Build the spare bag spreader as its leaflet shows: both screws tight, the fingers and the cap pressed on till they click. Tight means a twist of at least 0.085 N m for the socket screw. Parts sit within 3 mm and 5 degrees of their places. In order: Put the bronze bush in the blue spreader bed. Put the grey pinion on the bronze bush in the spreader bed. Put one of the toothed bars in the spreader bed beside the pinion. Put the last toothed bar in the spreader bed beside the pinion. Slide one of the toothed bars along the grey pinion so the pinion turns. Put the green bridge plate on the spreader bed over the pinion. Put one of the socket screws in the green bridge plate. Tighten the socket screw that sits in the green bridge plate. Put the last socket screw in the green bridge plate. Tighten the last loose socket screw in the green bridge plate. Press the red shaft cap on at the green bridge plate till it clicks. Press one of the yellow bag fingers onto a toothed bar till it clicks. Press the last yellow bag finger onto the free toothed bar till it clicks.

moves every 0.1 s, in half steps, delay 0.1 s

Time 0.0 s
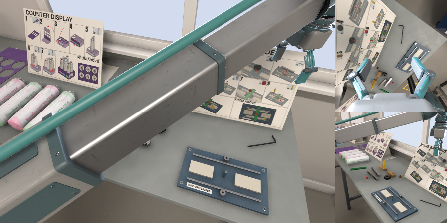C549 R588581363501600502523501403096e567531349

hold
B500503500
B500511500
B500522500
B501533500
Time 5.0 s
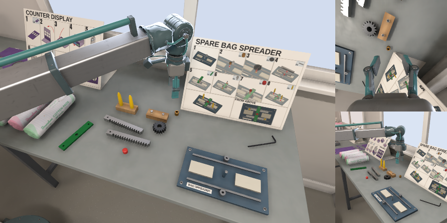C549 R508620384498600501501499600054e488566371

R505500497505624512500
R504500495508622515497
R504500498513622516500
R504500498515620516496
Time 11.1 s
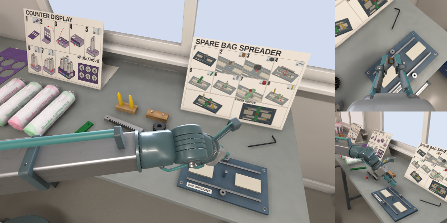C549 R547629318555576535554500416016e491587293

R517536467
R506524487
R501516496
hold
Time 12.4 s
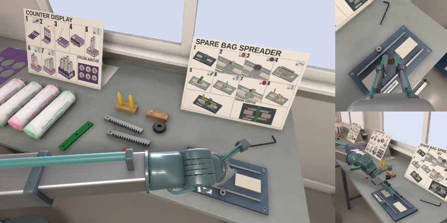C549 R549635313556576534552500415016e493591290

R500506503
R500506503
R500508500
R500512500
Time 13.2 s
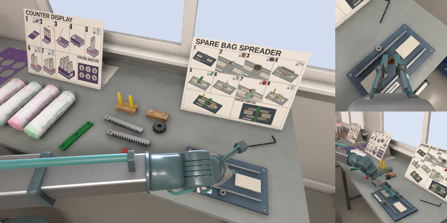C549 R550639313556576534552500415016e493595291

R500538500
R500532500
R500524500
R500516500
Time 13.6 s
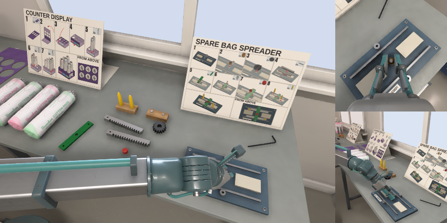C549 R550645313556576534552500415016e493600291

hold
R500506500
hold
hold
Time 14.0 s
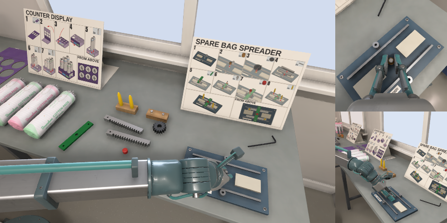C549 R550646313556576534552500415016e493601291

hold
R500502500500500500514
R500502500500500500511
hold
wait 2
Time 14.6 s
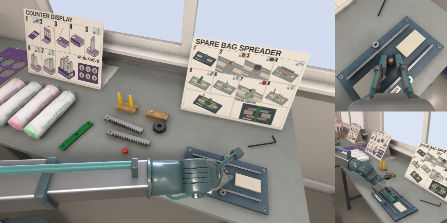C549 R550647313556576534552500415027e493601291

hold
R500496500
R499480502
R497458503
R487428512500498500503
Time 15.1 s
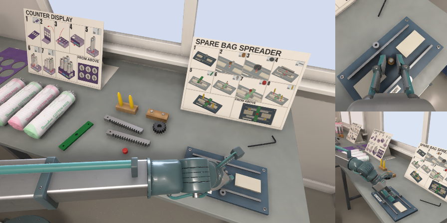C549 R549644313556576534552500415027e493599291

R474408525500494500508
R447410547500488500500
R424428567500482500510
R407454584500478500500
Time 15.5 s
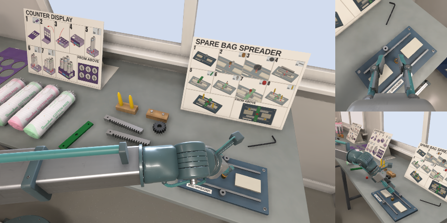C549 R543631319554576537557500418040e488587295

R398472592500476500508
R394486596500476500500
R393496595499476502508
R391500597499474502500
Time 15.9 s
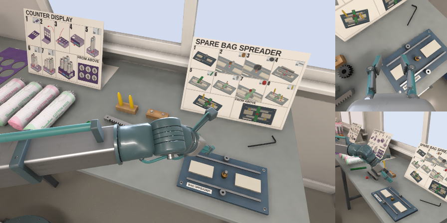C549 R527627334549576543567500425053e475584304

R391502597499474502508
R391504597500474500500
R391510597500474500507
R395526592500476500500
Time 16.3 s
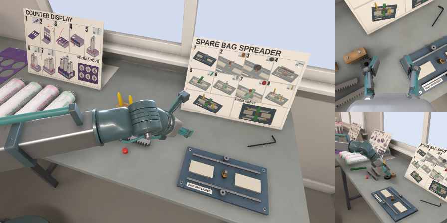C549 R510628349542576549576499435066e462585314

R403544586500478500500
R423564568502482501500
R448574548502488501500
R472568523
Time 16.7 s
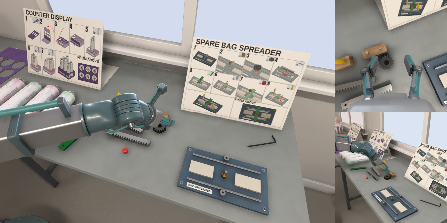C549 R497636361537576553583499444067e452592322

R488550511
R495530503
R499516502
hold
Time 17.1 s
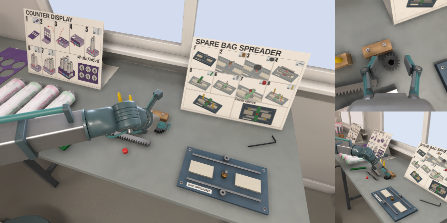C549 R495643362536576554583500445067e451597323

hold
hold
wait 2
R500514500
R500526500
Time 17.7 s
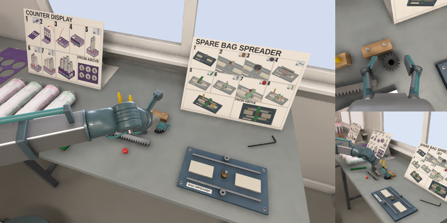C549 R495644362536576554583500445067e452598323

R499532502499500502500
R499528502
R500520500
R500514500
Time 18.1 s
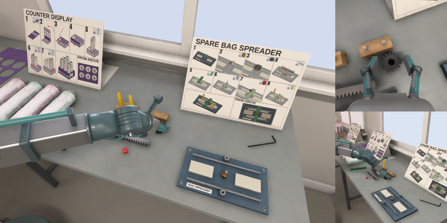C549 R495648363536577554583500445067e452602323

hold
hold
hold
R500500500500500500475
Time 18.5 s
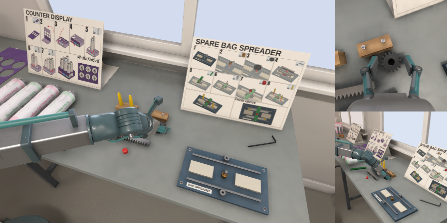C549 R495649363536577554583500445067e452602323

hold
hold
hold
hold
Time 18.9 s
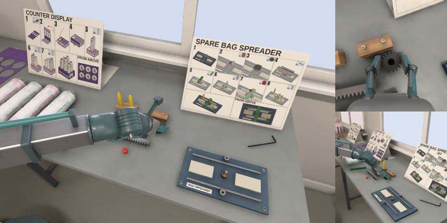C549 R495649363536577554583500445053e452602323

hold
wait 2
R500480500
R503458497
R511426491
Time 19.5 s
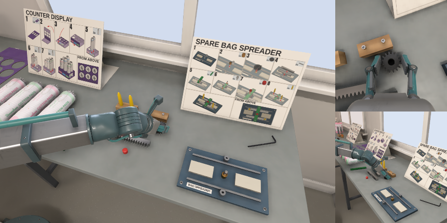C549 R495647363535577553583500445053e452601323

R524402478500504500500
R544398461500506500500
R565408442501510498500
R585434425501514498500
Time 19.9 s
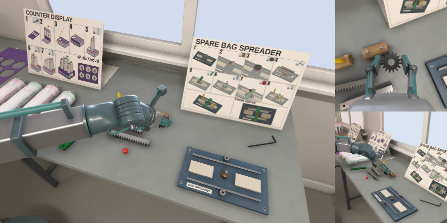C549 R501632358537577552582500442053e456588319

R597460414500516500500
R604478410500516500500
R605490408500516500500
R605496405498516499500
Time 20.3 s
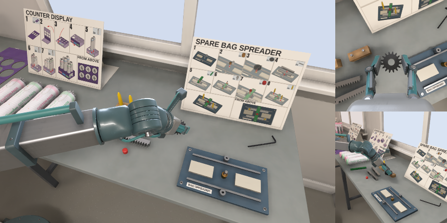C549 R516627344541577549577500436053e469584310

R606498404498518499500
R605500405498518499500
R606500404500518500500
R605506405500516500500
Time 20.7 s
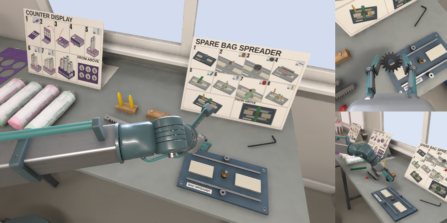C549 R533627329546577545570500429053e482584299

R602514408500516500500
R587528422500514500500
R569538438500512500500
R542538463
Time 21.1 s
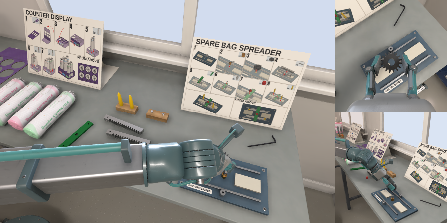C549 R547631316549577542565500424053e495587290

R521530478
R506520492
hold
R500506500
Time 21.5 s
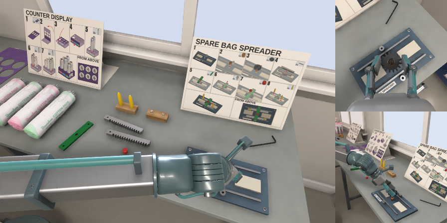C549 R550635313549577541563500423053e497590288

hold
hold
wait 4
R500502500
R498506499
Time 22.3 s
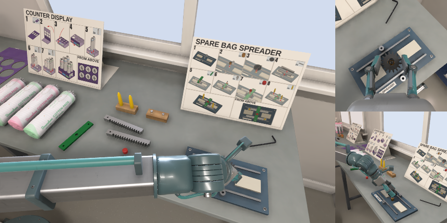C549 R550636313549577541563500423053e497591288

R498516499
R498522499
R500524500
R500522500
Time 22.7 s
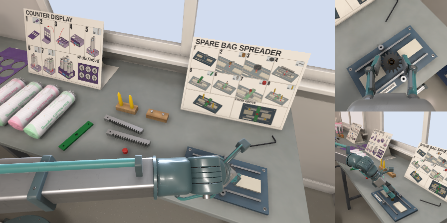C549 R550639313549577541563500423053e497594288

R500518500
R500516500
R500514500
R500512500
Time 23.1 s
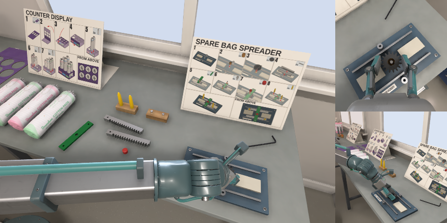C549 R550641313549577541563500423053e497596288

R498516499
R498518499
R498520499
R500516500
